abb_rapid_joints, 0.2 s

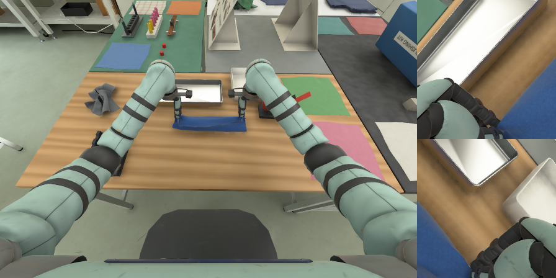R joints 51 23 -26 87 76 -126 82, 541 -133 860, -37 0 -93, 93 0 -37, 0, tips 12 34 105, 18 40 105, 4 39 106. L joints 50 19 -23 86 74 -129 81, 539 122 858, -38 0 -92, -92 0 38, 0, tips 13 -32 105, 18 -43 106, 3 -40 104. Torso joints 239. Base. Head 0 52. Camera 136 0 1348, 51 0 -86, 0 -100 0
T_ROB_R: MoveAbsJ [50.8,22.9,-25.5,86.5,76.1,-126.4,81.5], vmax, fine, tool0;
T_ROB_R: g_MoveTo 0.0;
T_ROB_R: Set_thumb [12.4,33.5,104.5];
T_ROB_R: Set_index [17.8,40.0,104.8];
T_ROB_R: Set_middle [3.6,39.4,105.7];
T_ROB_L: MoveAbsJ [50.2,18.9,-22.8,85.7,73.6,-129.1,81.4], vmax, fine, tool0;
T_ROB_L: g_MoveTo 0.0;
T_ROB_L: Set_thumb [12.5,-31.9,105.1];
T_ROB_L: Set_index [18.2,-42.9,105.7];
T_ROB_L: Set_middle [2.8,-39.7,103.9];
Set_torso [238.7];
Set_base [0.0,0.0,0.0];
Set_head [0.0,51.6];

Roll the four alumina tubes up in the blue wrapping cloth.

T_ROB_R: MoveAbsJ [53.4,21.6,-25.4,79.2,78.2,-126.5,79.4], vmax, fine, tool0;
T_ROB_R: g_MoveTo 0.6;
T_ROB_R: Set_thumb [16.6,60.4,91.4];
T_ROB_R: Set_index [14.9,22.2,95.3];
T_ROB_R: Set_middle [3.9,29.4,100.1];
T_ROB_L: MoveAbsJ [52.7,17.9,-22.3,78.4,75.9,-129.1,79.3], vmax, fine, tool0;
T_ROB_L: Set_thumb [16.3,-61.6,90.4];
T_ROB_L: Set_index [15.4,-23.2,95.7];
T_ROB_L: Set_middle [4.1,-33.2,99.9];
Set_base [-0.1,-0.1,0.0];
